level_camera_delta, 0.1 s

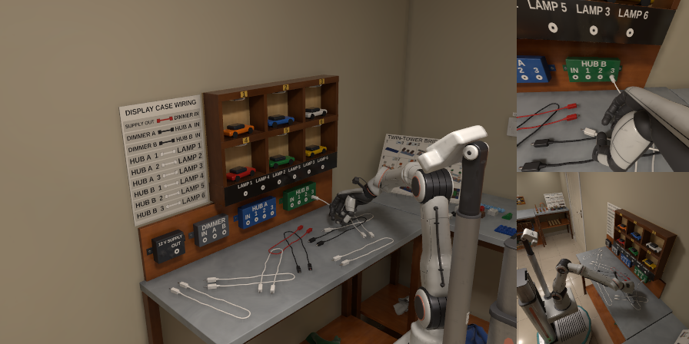R 290 800 1738, -48 86 -16, -32 0 95, 6, tips 24 47 154, 25 87 156, 9 62 105, -14 57 94, -30 55 84. Base. Camera 835, -1 31 95, 100 4 0

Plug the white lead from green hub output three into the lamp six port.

R488512496500500500499t500500500i500500500m500501500r500500500l500500500
